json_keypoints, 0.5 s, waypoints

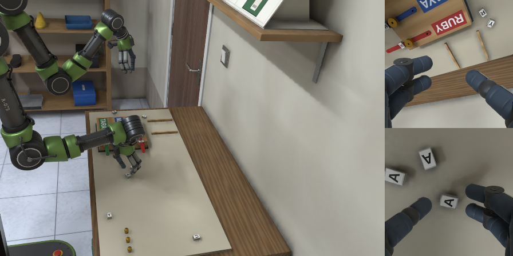R 477 -62 56, 20 9 -97, 69 -72 8, 35, tips 0 -27 146, 12 26 147, -12 25 147. L 532 345 309, 18 -23 -96, 53 84 -11, 35, tips 0 27 145, 12 -25 147, -12 -26 146. Base. Camera 320 -1244 957, 28 82 -51, 96 -27 10
{"right": {"points": [452.5, -73.2, 173.3, 458.0, -42.5, 54.2, 496.0, -82.2, 58.5], "thumb": [0.0, -26.9, 145.9], "index": [11.5, 25.6, 146.7], "middle": [-11.5, 25.0, 146.6]}, "left": {"points": [510.8, 372.8, 423.5, 546.4, 368.1, 305.8, 517.2, 321.8, 311.7], "thumb": [0.0, 26.6, 145.2], "index": [11.5, -25.4, 146.6], "middle": [-11.5, -25.8, 146.4]}, "base": [0.0, 0.0, 0.000]}

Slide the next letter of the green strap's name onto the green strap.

{"right": {"points": [452.6, -73.2, 146.3, 458.3, -42.5, 27.2, 496.3, -82.3, 31.5], "thumb": [0.0, -26.9, 146.0], "index": [11.5, 25.5, 146.7], "middle": [-11.5, 25.3, 146.7]}, "left": {"points": [510.9, 372.8, 423.5, 546.5, 368.3, 305.7, 517.2, 321.7, 311.6], "thumb": [0.0, 26.1, 145.2], "index": [11.5, -25.7, 146.6], "middle": [-11.5, -26.4, 147.2]}}
